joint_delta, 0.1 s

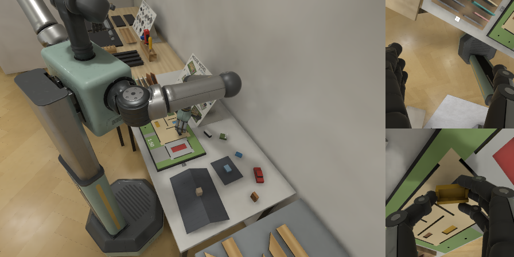R joints 95 29 -123 111 -56 -3 -37, 427 -125 51, -6 6 -100, -90 -43 3, 43, tips 0 -27 145, 23 19 145, 0 33 147, -23 19 145. L joints 9 136 3 122 -72 45 -143, 362 427 425, 0 0 -100, 0 -100 0, 126, tips 0 76 145, 23 -74 147, 0 -74 147, -23 -74 147. Torso joints 804. Base. Camera -227 -714 995, 53 42 -73, 67 -74 7

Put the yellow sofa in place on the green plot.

R493406509494495502441485t500510497i500500500m500484497r500500500 L501500500499500501499500 B500500500
